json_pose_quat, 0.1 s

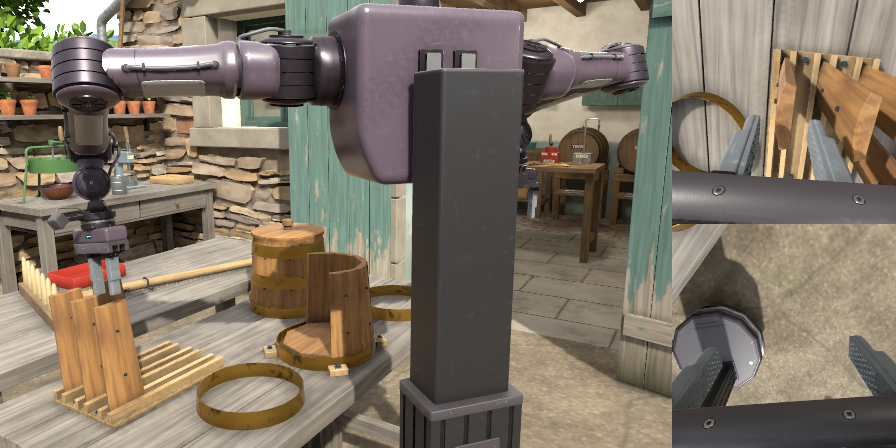R 404 -455 323, 0 1 -100, -5 -100 -1, 110. L 313 543 258, -14 -5 -99, 77 62 -14, 40. Base. Camera -846 451 594, 93 -31 -19, -32 -95 -1
{"right": {"position": [0.404, -0.455, 0.323], "rotation": [0.003, -1.000, 0.026, 0.001], "gripper": 0.110}, "left": {"position": [0.313, 0.543, 0.258], "rotation": [0.054, -0.432, -0.899, 0.054], "gripper": 0.040}, "base": [0.000, 0.000, 0.000]}

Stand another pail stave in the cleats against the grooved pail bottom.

{"left": {"position": [0.313, 0.542, 0.254]}}
